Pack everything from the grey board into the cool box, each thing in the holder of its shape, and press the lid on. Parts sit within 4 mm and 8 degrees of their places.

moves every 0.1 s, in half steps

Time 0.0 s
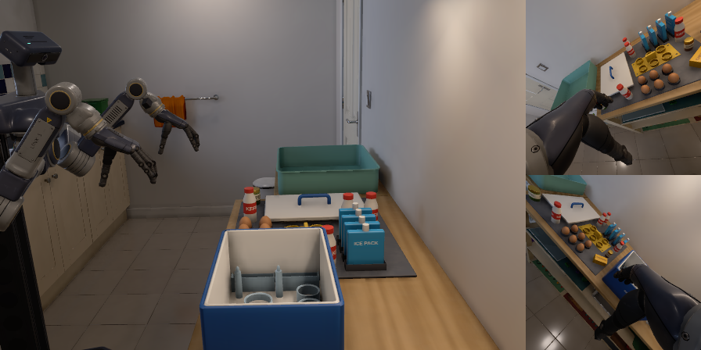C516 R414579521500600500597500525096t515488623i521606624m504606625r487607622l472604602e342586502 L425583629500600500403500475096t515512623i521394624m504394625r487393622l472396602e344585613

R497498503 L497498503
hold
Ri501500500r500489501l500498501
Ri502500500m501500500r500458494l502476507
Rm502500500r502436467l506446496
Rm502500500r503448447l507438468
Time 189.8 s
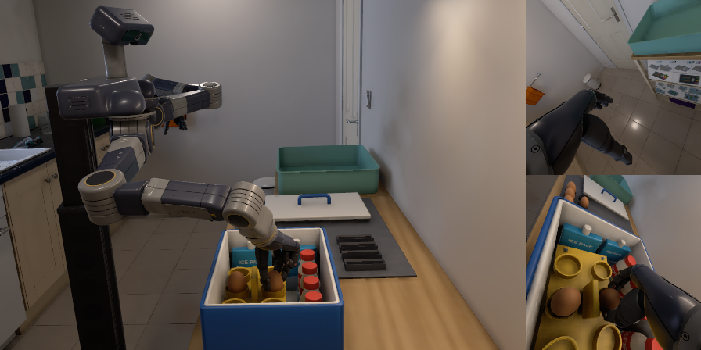C516 R501626477501600499553500585037t515520625i524572626m507572626r490543556l478542551e417574474 L397589757500600500442500418096t515512623i521394624m504394625r487393622l472396602e445547706

Rt500497500i500504500m500503500
Rt500496500i500505500m500504500
Ri500505500m500505500r500500503l500499504
Rt500498500r500499504l500499503
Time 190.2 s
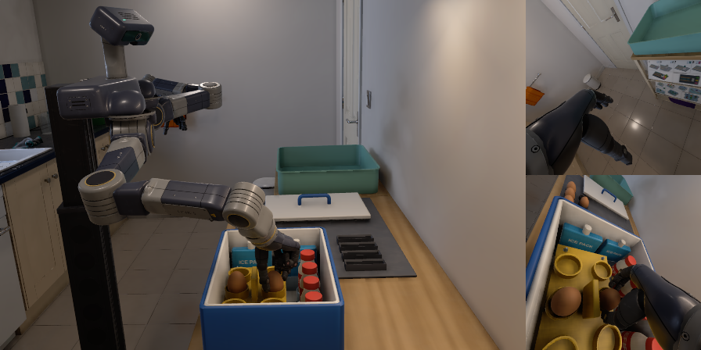C516 R501626477501600499553500585046t515516625i524577626m507577626r490542557l478541552e417574474 L397589757500600500442500418096t515512623i521394624m504394625r487393622l472396602e445547706

Ri500501500r500498507l501498506
Rr500499504l500500503
R498496501r500500504l500501503
R498484501r500500502l500500502
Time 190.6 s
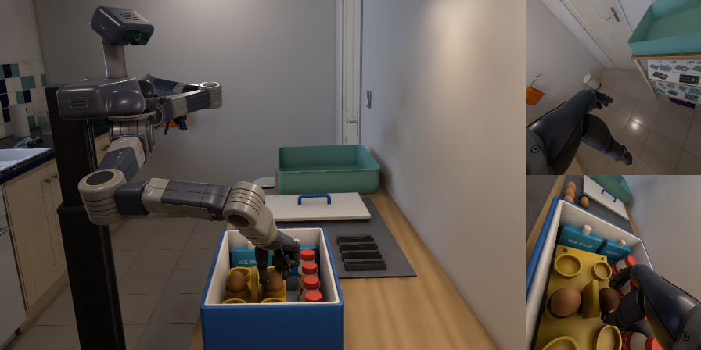C516 R501625477500600499553500585047t515515625i524578626m507578626r490541563l478541557e417574474 L397589757500600500442500418096t515512623i521394624m504394625r487393622l472396602e445547706

R498466501t500498500i500502500m499502500r500500502
R498448513r500500502e498472494
R496436530r500500502l501500501e489466494
R494438558r500499501l501500501e488474495
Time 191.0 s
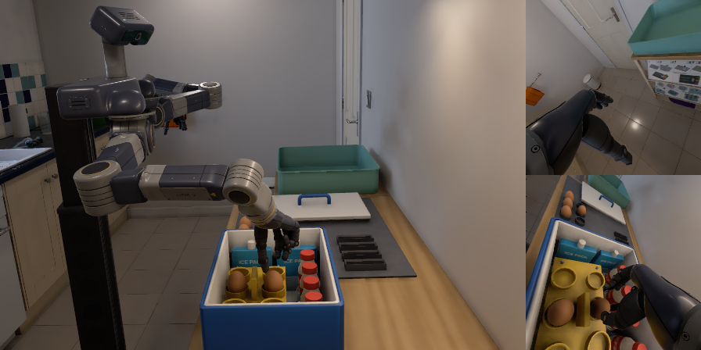C516 R501614482501600499553500585051t515514625i524580626m506580626r490541566l479540559e416569473 L397589757500600500442500418096t515512623i521394624m504394625r487393622l472396602e445547706

R491450582r500499501e486482496
R492466597l500499501e487488498
R491478603e494496500
R492486604503500500500e500498500
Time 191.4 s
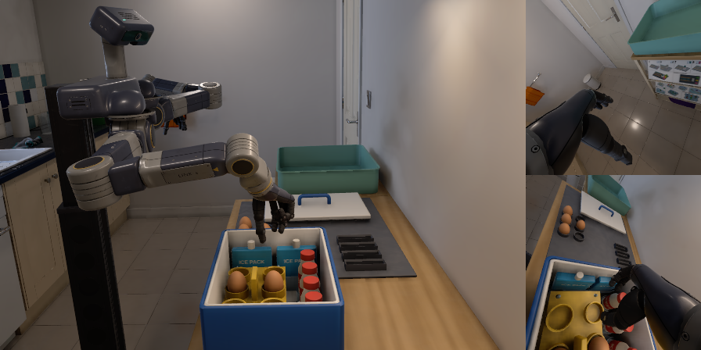C516 R500607503500600499553501585051t515514625i524580626m506580626r490540566l479539560e413566473 L397588757500600500442500418096t515512623i521394624m504394625r487393622l472396602e445547706

R492494604e507494499
R491498606e513496500
R491500606e521494500
R492502607
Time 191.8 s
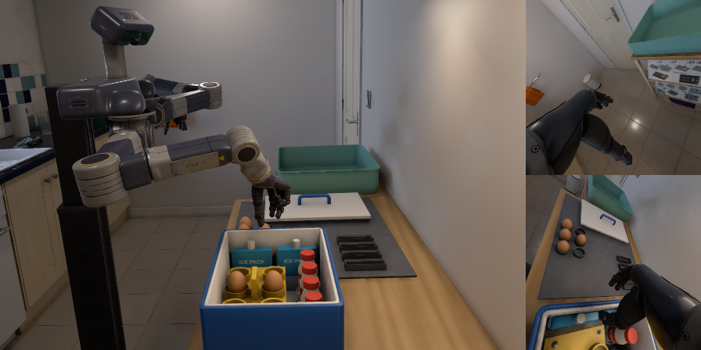C516 R499607526500600500553500585051t515514625i524580626m506580626r490540566l478539560e416564473 L397589757500600500442500418096t515512623i521394624m504394625r487393622l472396602e445547706

R492504604
R492506604e551490506
R492510604e558484508
R492510604e568484515
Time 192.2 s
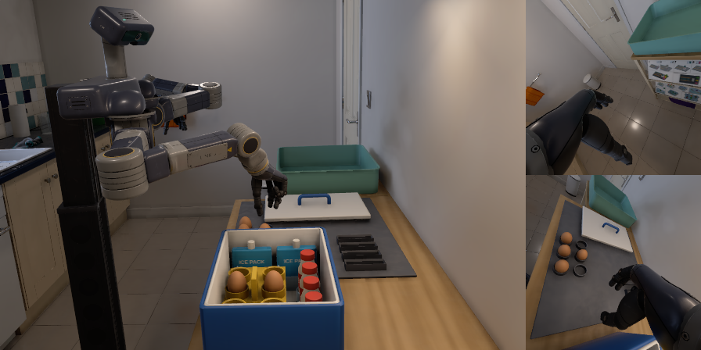C516 R498609549500600500553500585051t515514625i524580626m506580626r490540566l478539560e427562474 L397589757500600500442500418096t515512623i521394624m504394625r487393622l472396602e445547706

R491512603e572486519
R491516603e580488526
R491520603e587492536 Le500506500
R491526603e589500545 Le500504500
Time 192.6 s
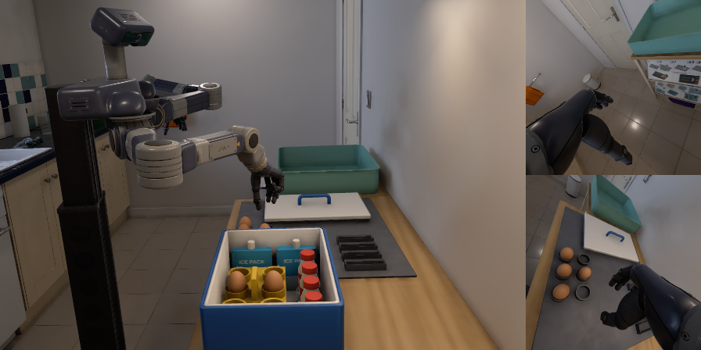C516 R496613569500600499553501585051t515514625i524580626m506580626r490540566l478539560e445559480 L397589757500600499443500418096t515512623i521394624m504394625r487393622l472396602e444548706

R493530599e587504552
R492542594e582522558
R492550589e574532561
R495564573e558542558
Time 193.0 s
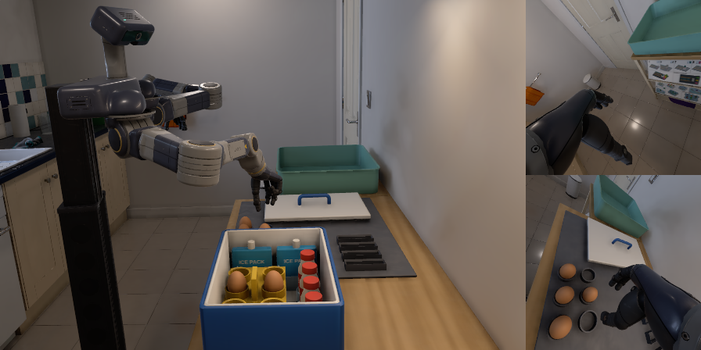C516 R495621591500600500553500585051t515514625i524580626m506580626r490540566l478539560e463563492 L397589757500600500442500418096t515512623i521394624m504394625r487393622l472396602e444548706

R495572555
R496562530
R498542510
R497520500
